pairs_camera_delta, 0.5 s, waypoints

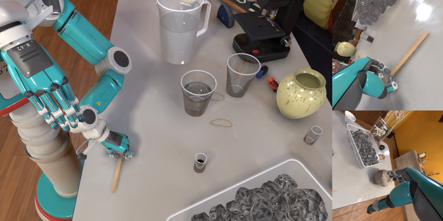R -142 -10 360, -1 64 77, 71 55 -44, 63, tips 10 -8 81, 14 69 82, 3 70 83, -8 70 80, -19 69 68. L -123 127 715, -1 64 77, -99 -11 7, 1, tips 12 -23 71, 12 -39 72, 4 -30 43, -7 -28 38, -15 -27 35. Camera 638, 1 -64 -77

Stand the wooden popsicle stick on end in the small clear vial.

R: position x=+0 y=+0 z=+0 | L: position x=+6 y=-26 z=-28 rotation rx=+1.9 ry=+5.7 rz=+1.5 grip=-1 thumb thumb_x=+1 thumb_y=-4 thumb_z=-1 index index_x=+1 index_y=+4 index_z=-2 middle middle_x=+0 middle_y=+0 middle_z=+0 ring ring_x=+0 ring_y=+1 ring_z=+1 little little_x=+0 little_y=+0 little_z=+1
